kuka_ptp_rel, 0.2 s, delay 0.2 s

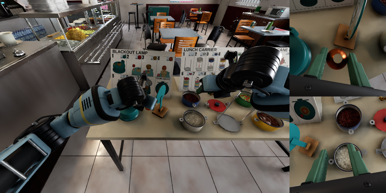R joints 88 51 -50 126 -123 100 58, 511 -248 1075, 57 0 -82, 1 -100 1, 37. L joints 81 16 -62 107 -140 88 42, 528 -21 982, 50 -31 -81, -52 -85 0, 38. Torso joints 449. Base. Head 0 43. Camera 171 0 1368, 73 0 -69, 0 -100 0

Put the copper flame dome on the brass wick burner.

L: PTP_REL {A1 0.04, A2 3.94, A3 2.38, A4 -1.17, A5 0.26, A6 -0.13, A7 0.31}
L: GRIP(27.7)
